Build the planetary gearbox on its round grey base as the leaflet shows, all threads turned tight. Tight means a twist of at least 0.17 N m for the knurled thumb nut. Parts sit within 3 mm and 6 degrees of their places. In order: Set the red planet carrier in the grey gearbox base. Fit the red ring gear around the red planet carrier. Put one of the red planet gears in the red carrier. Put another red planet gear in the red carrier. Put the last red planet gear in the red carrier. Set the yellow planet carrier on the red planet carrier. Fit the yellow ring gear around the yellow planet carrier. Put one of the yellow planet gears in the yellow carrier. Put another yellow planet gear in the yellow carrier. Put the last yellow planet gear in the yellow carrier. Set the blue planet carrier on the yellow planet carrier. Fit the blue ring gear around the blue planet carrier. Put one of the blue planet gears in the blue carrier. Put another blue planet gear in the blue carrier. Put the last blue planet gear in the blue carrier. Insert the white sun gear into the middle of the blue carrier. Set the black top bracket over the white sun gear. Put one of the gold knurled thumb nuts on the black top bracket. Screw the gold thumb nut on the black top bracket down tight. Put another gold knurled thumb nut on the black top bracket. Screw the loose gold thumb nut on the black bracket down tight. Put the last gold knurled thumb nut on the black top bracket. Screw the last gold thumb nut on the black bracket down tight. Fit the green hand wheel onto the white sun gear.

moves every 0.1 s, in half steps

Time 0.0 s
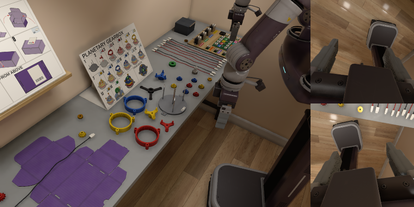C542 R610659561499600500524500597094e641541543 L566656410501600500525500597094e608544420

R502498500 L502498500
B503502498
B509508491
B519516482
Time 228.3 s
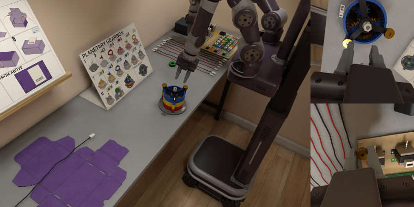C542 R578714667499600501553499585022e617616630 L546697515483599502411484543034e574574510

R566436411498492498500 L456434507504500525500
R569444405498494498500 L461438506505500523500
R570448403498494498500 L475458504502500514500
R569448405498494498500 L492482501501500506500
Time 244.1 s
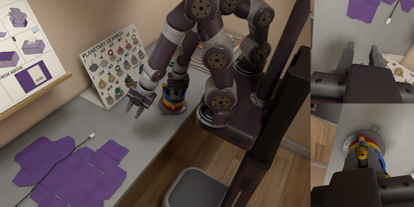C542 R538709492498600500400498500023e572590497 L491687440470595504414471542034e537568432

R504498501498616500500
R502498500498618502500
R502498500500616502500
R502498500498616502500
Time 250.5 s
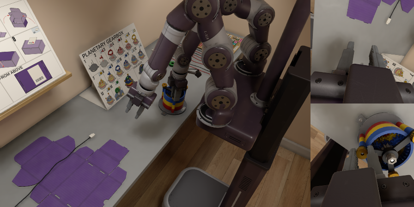C542 R538709492498600500479500598022e572590497 L491687440470595505414471542034e537568432

R502498502498618500500
R502498502498618502500
R502498502500616502500
R501498504500616502500
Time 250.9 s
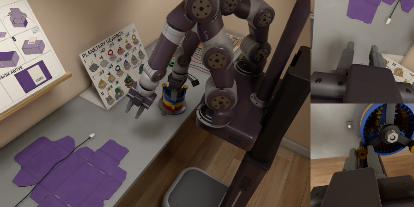C542 R538709491498600500558501581022e572590497 L491687440470595505414471542034e537568432

R501498504498618502500
R501498504498618502500e508504503
R501498504500618502500
R503498505500616502500
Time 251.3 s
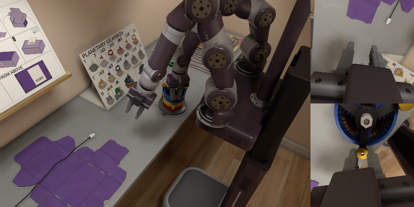C542 R538709491498600500598501520022e573591497 L491687440470595505414471542034e537568432

R503498505500616502500
R503498505500616502500
R503498505500616500500
R503498505500618500500
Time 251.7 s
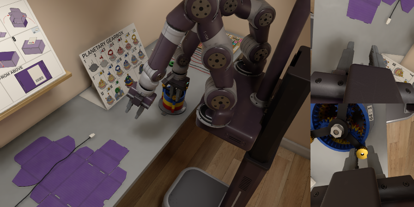C542 R538709491498600500574501433022e573591497 L491687440470595505414471542034e537568432

R505498505500610500500
R505498505500570500500
R505498505500528500500
hold
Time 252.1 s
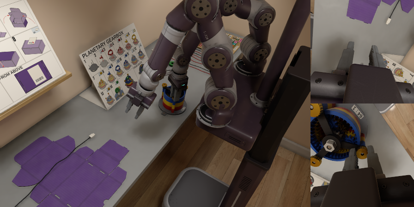C542 R538709491498600500540501409022e573591497 L491687440470595505414471542034e537568432

hold
R505498505500452500511
R505498505502406500500
R502498502502384500500
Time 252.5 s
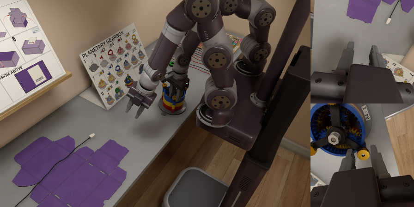C542 R538709492498600500575502433033e573591497 L491687440470595504414471542034e537568432

R502498498502382498500
R502498498500384498500
R502498500500384500500
R504500501500384500500
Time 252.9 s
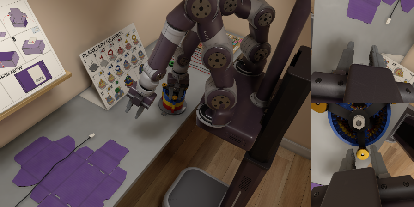C542 R538709492498600500599502511033e573591497 L491687440470595505414471542034e537568432

R504500501502386500500
R504498501502384500500
R502498500500384500500
R502498500500382498500
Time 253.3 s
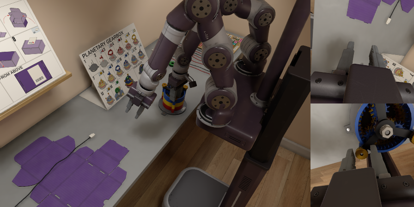C542 R538709492498600500559501581033e573590497 L491687440470595504414471542034e537568432

R502498500502384498500
R502498500502382500500
R502500500500382500500
R502500502500382500500
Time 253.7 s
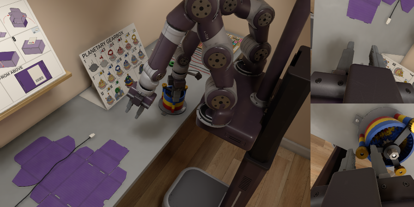C542 R538709492498600500479500598033e572590497 L491687440470595504414471542034e537568432

R502498500502384500500
R502498500502384500500
R502498500502382500500
R504498501502384500500
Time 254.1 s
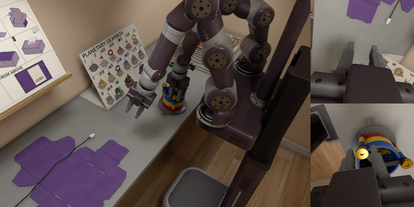C542 R538709492498600500413498550033e572590497 L491687440470595504414471542034e537568432

R504498501500382500500
R502498500500384500500
R502500502502384500500
R502500500502384500500e506504499
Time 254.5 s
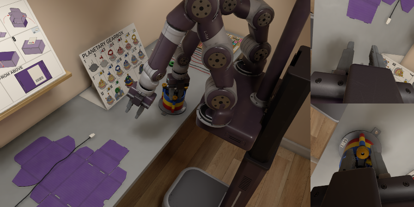C542 R538709492498600500402498479033e572590497 L491687440470595504414471542034e537568432

R502498500502384500500
R502498500502384500500
R504498501502392498500
R504500501500428498500
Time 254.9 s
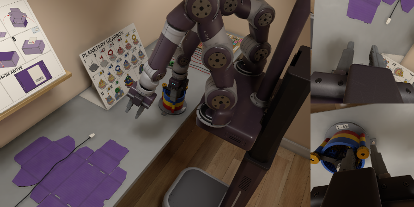C542 R538709492499600501454500411033e572591497 L491687440470595504414471542034e537568432

R502498500500480500481
R502498500500542502500
R502498500498590502500
R506500503498614500500
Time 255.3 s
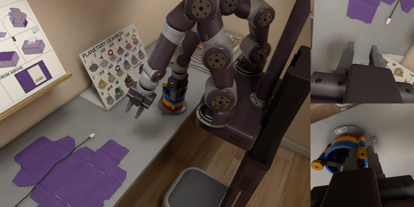C542 R538709492498600500433499426022e572591497 L491687440470595505414471542034e537568432

R504498503498618500500
R504498501500616500500
R504498501500618500500
R504498501498616502500
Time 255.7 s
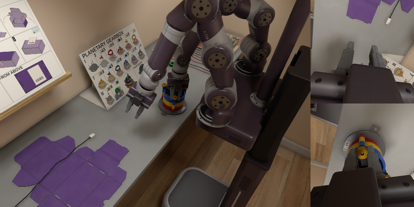C542 R538709492499600500400499501022e572591497 L491687440470595504414471542034e537568432

R504498501498616502500
R504498501500616500500
R502498500500616500500
R502498502498616500500
